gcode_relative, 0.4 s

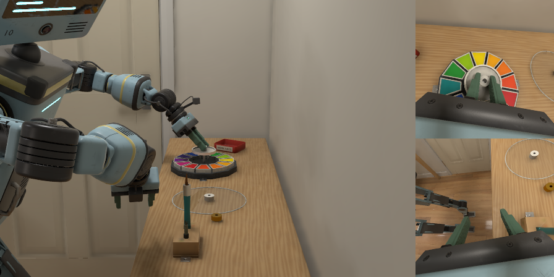R 377 -88 99, -11 63 -77, 98 19 1, 68. L 539 484 84, 66 -18 -73, -26 -96 0, 20. Base. Camera 574 -1438 621, -1 97 -26, 100 1 0

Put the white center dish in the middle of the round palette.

T2 G91 G1 X0.3 Y0.3 Z-3.9 A0.0 B0.0 C0.0 S11.8
